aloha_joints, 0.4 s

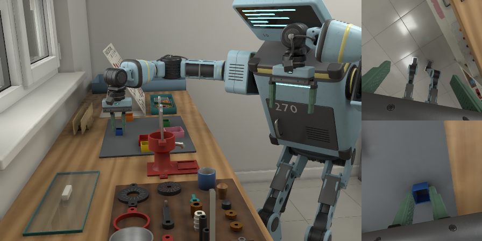R joints -50 109 81 73 93 -89 -42, 518 -575 885, 0 0 -100, 70 -72 0, 27. L joints 145 30 -85 109 115 -98 82, 421 99 1051, 0 0 -100, 0 -100 0, 110. Torso joints 347. Base. Camera 1476 542 1328, -74 -61 -28, -63 77 -2
[2.527, 0.529, -1.488, 1.908, 2.006, -1.717, 1.429, 1.00, -0.875, 1.901, 1.407, 1.281, 1.626, -1.562, -0.735, 0.25, 0.347, 0.000, 0.000, 0.000]

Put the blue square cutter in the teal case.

[2.527, 0.529, -1.488, 1.909, 2.006, -1.717, 1.429, 1.00, -0.854, 1.902, 1.409, 1.280, 1.626, -1.585, -0.735, 0.20, 0.347, 0.000, 0.000, 0.000]
